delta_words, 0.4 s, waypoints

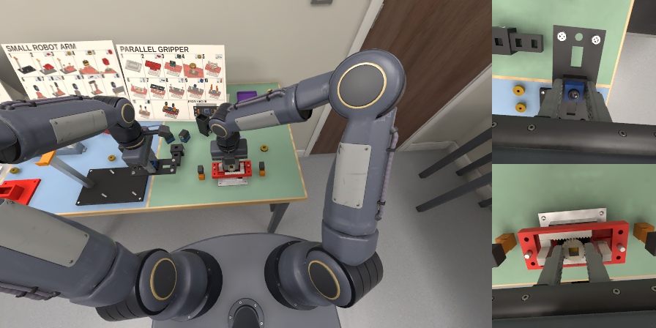R -51 595 362, 0 100 0, 100 0 8, 28. L -300 539 333, 0 100 0, 8 0 -100, 29. Base. Head -4 58. Camera 671, 0 85 53, 100 0 0

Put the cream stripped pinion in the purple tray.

R up 45 near 1 close 28 L right 0 tipaway 0 close 29
